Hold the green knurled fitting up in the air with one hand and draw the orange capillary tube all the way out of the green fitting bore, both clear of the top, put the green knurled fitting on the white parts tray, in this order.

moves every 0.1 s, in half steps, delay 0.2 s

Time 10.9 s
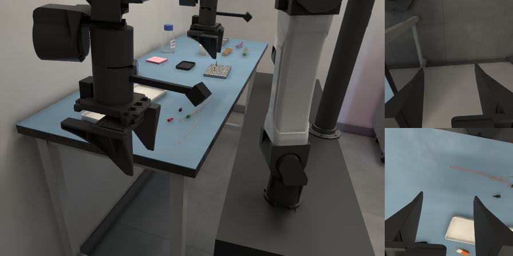C529 R522572504500600499474499403075 L479572348501600499475499403075

hold
R500500498500496502500 L501502510502506502500
R500502494498490506497 L504506526506516504495
R502502494495482510500 L506510551508528505500
R507500492495474514497 L509512575512540507496
R509498493495468516500 L509512595514550507500
R507494492495464518500 L511512605517554509496
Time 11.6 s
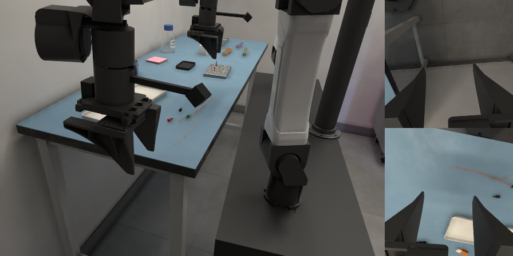C529 R522572504500600499475499403072 L480572349501600499473500404070

R504494494495462520500 L510512609517556509500
R504496494493462520496 L512514609517558509496
R504496496493462520500 L510516609518558507500
R502496496493462520497 L511522607518558503497
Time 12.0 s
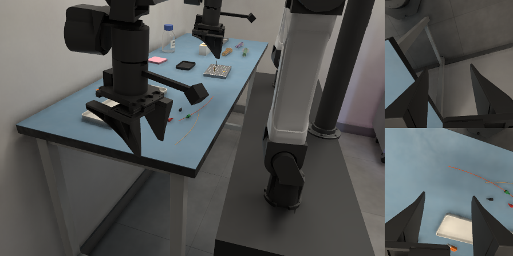C529 R524571504494600497489496401069 L482575363501600505449504414062

R502494498495462520500 L506518609518556505500
R502496496495460520500 L500512614518556507496
R502496498495460518500 L500512618518558507500
R504498498495460518495 L500510618520558507496
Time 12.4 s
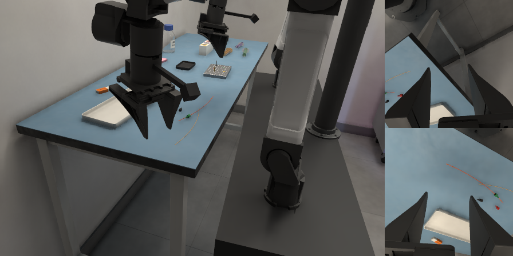C529 R525571504487599492505493400062 L484576379500599511427508432055

R504498498495460518500 L498508620521560510500
R506500500495462518500 L500508620521560510497
R506498500493462520500 L506512621520560507500
R506498498493462520500 L509514623520560507500
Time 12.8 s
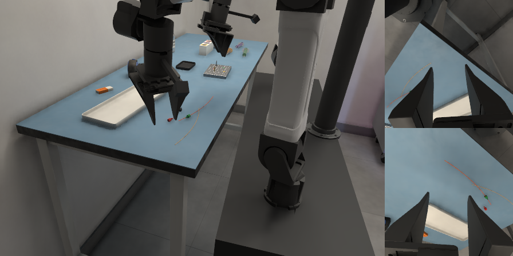C529 R526570503482598488522492403057 L486578394503598517411510455047

R506498496493460520500 L509514623520560505500
R506498494495460520497 L510514621520560505500
R511498493493460518500 L507512623520562507500
R517498493493460516500 L507512623520562507500
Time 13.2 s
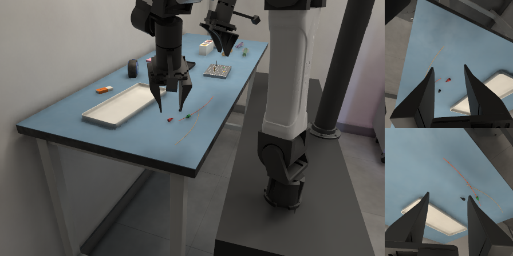C529 R527570504477596483538492408057 L488580410506597523402510482044

R519498493493460514500 L510514621520562505500
R523500492491460511500 L512516619518562505500
R525500492491460509500 L516520611516562503500
R525500492491460509500 L523522604512564501500
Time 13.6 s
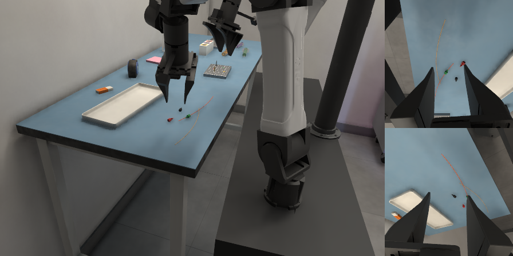C529 R529569503473594477553494415054 L490582426511596527401508511044

R523500490491460511500 L527524598512562499500
R521500489491460513500 L528522592512560499500
R519500489491462513500 L526520580510552499500
R517500491493466512500 L523516568508546499500
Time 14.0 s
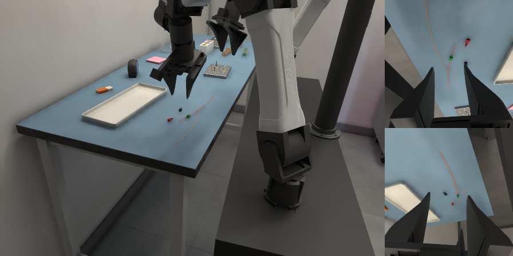C529 R531569503473592470566495425054 L493584441517594529407505538044

R513502491493474510500 L518512551506534498500
hold
R511502493496488504500 L511508515
hold
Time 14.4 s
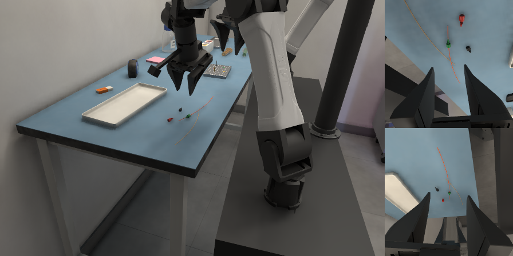C529 R532568503472589464577498436054 L495586452522593530417501556044

R508502495 L508508505498508496495
L514524507498504498500
L521548510496498498491
L527574514496496498500
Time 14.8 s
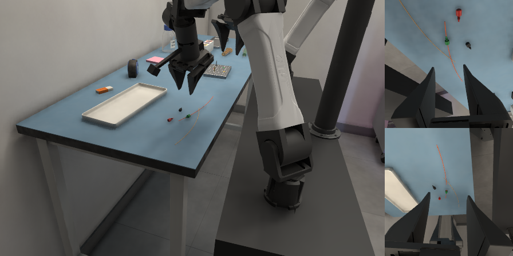C529 R532568502472588462580499440054 L495586453523593529420501560039

L529598518496494500500
L527608518
L519604519
L509586519500496504500
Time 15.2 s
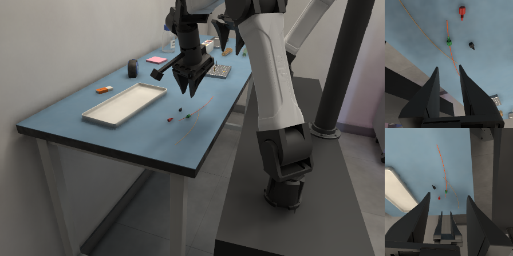C529 R532568502472588462580499440054 L498589454523593529420501560030

L503566516
L501546512
L499534508
hold
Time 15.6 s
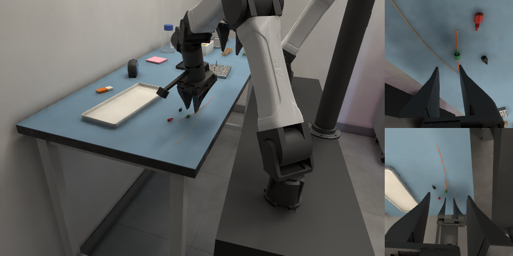C529 R532568502472588462580499440054 L501603455523593528419503559030

hold
L502522500
L494524506498496500500
L483526513500494502497
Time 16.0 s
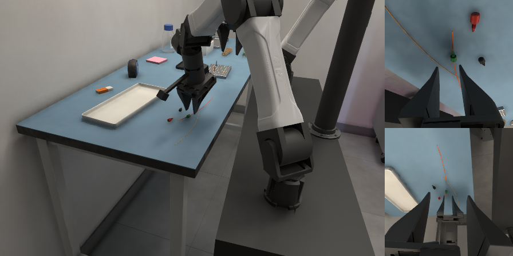C529 R532568502472588462580499440054 L500605457522593530419500559030

L481534519502492502500
L481542521502492502497
L487548511500494500500
L494552500496496500500
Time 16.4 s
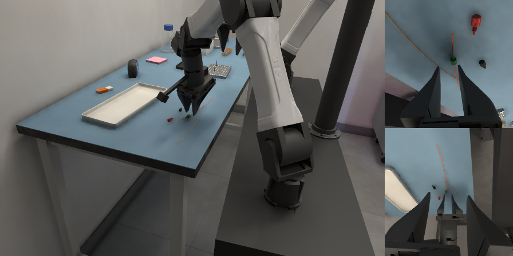C529 R532568502472588462580499440054 L500607457522593530418501558027

L496544494
L499540492496496500476
hold
L488540501500498504500
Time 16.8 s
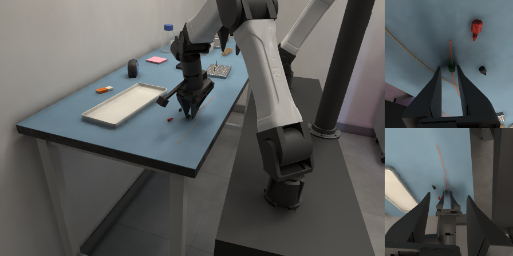C529 R532568502472588462580499440054 L499610458522593530418501557024

hold
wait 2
R493510487500500498500 L494498504504500502500
R476514476 L498460504508502499500
R455514461502500500500 L504440498512502495500
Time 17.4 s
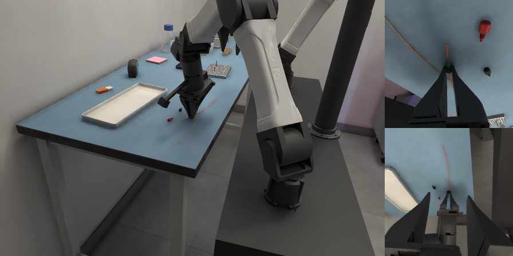C529 R532568502472588462580499440054 L500610457524593529417504556009

R433512449504500502500 L509420491517502489500
R420512438504502506500 L507396488525502486500
R411510432 L501384488529502484500
R403510427501506510500 L485376489529504488500
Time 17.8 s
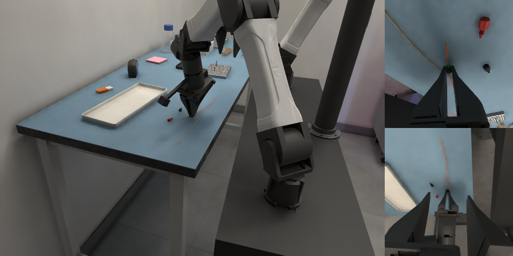C529 R529570497475589461582498443054 L501607457525592531417503556009

R401514425 L473374484523504494500
R413522430 L468392474
R428528439 L464410469
R451534456502508506500 L468432468
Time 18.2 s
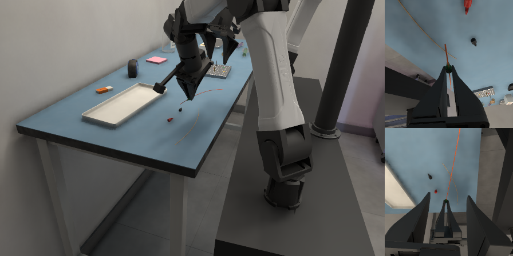C529 R519573486476589461584498445054 L498592456529586542417500556009

R468538472502508502500 L478454466
R481534485 L490470475
L497474486
hold
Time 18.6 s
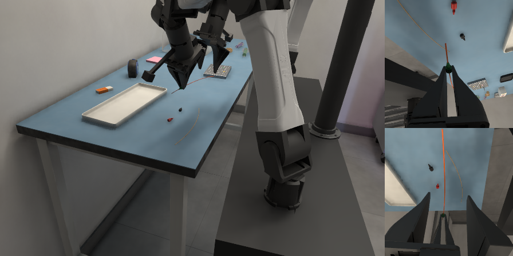C529 R512578478474589461583500444054 L492583452529585544417499556009

L498472502508504501500
hold
hold
hold
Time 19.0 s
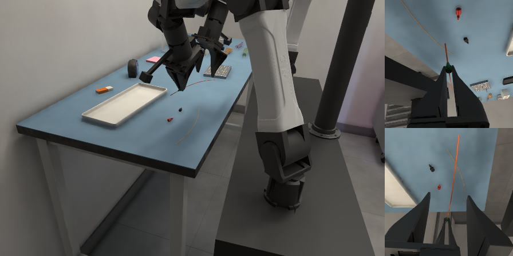C529 R511580477474589462582500443054 L493583449530585542418501557009

hold
hold
hold
hold
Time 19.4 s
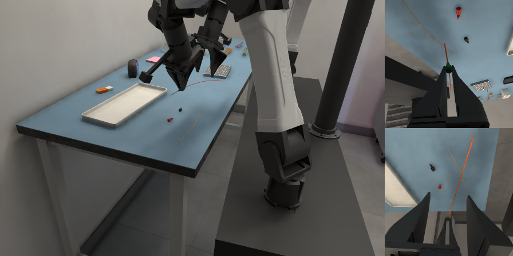C529 R511580477473588462582500443054 L493583449531585543418501557009

L496474504
hold
hold
hold
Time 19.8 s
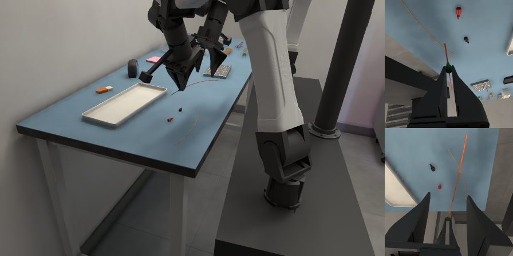C529 R511580477473588462582500443054 L493583449531585543418501557009

hold
hold
hold
R502512500502502498491
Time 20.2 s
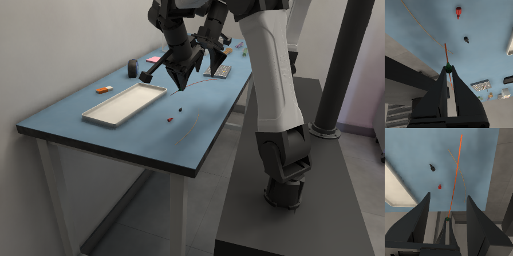C529 R511580477473588462582500443054 L493583449531585543418501557009

R506516498502504500500
R510524501502506502482
R520536501502508502500
R526542506502508502491
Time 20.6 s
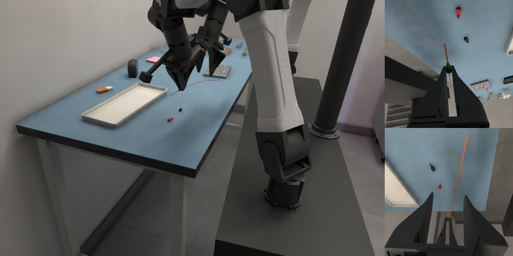C529 R511580477473588462582500442045 L493583449531585543418501557009

R521532512500506506500
R515522515497502508492
R509512517
R503504516495500510500
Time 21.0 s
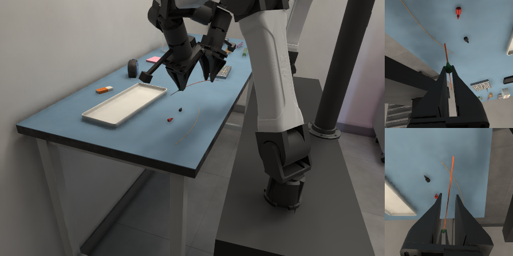C529 R515586478474589463580499440020 L493583449531585543418501557009

R499500512
L496474504
hold
hold
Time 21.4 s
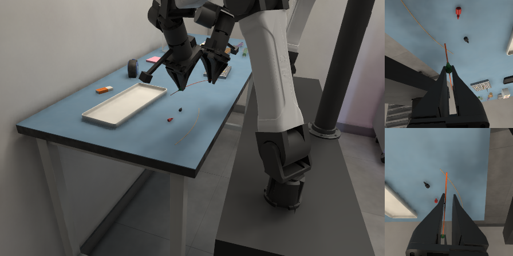C529 R517588481472589463579500439012 L493583449531585543418501557009

hold
R500498500498498504497
hold
R500498500498498504497
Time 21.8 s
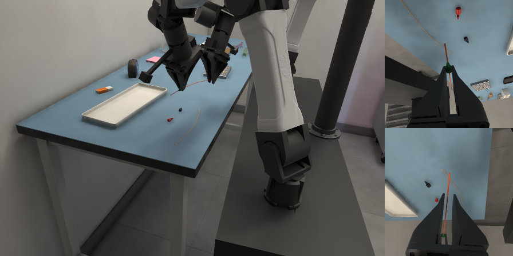C529 R517588481471588463579500439012 L493583449531585543418501557009

hold
R500500500498498504497
hold
hold
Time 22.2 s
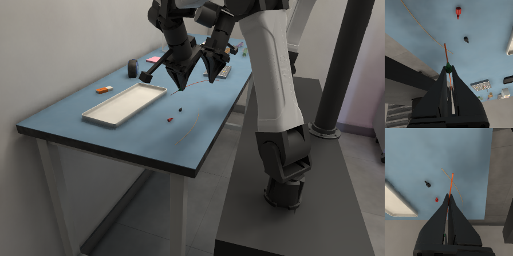C529 R517588481471588463580500440002 L493583449531585543418501557009

R500498500
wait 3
R502500504
R505504510496498506500
R513506517493498508500
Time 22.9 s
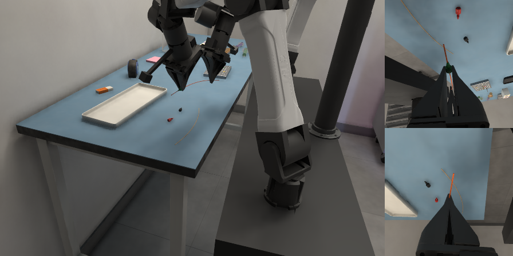C529 R517588481471588463580501440000 L492583449531585543418501557009

R520508523493498508500
R522508526491498509500
R522508528491496509500
R522510528491496509500
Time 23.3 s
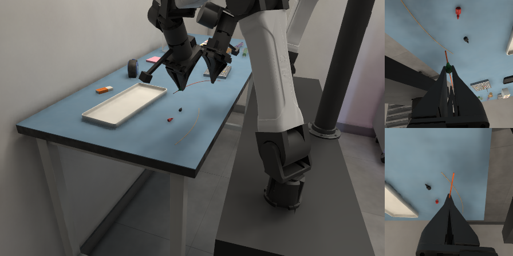C529 R519589483470588462579500439000 L492583449531585543418501557009

R524512528491496507500
R530514524490494505500
R537516523490494503500
R538514523
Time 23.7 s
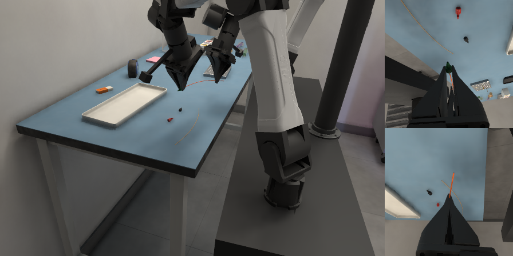C529 R522591488468586460579501438000 L492583450531585543418501557009

R538512523
R537510521
R533510516
R528508508
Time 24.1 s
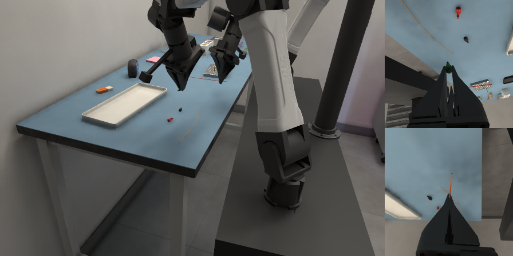C529 R526593493466584457578500438000 L492583450531585543418501557009

R522506502
hold
hold
R496500504502496496500 L473494510504494506500
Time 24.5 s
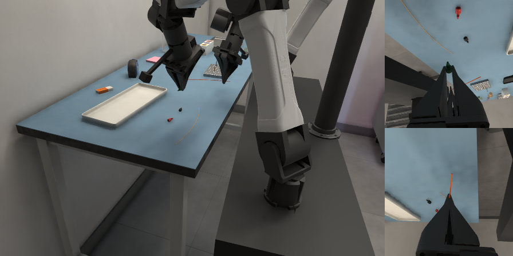C529 R529594496467584457579500439000 L492583450531585543418501557009

R481500511507492492500 L447510516501488512500
R465502520511488489500 L414522522499482518500
R450502527515484489500 L384534526498476524500
R442504532517482491500 L364546525496472528500
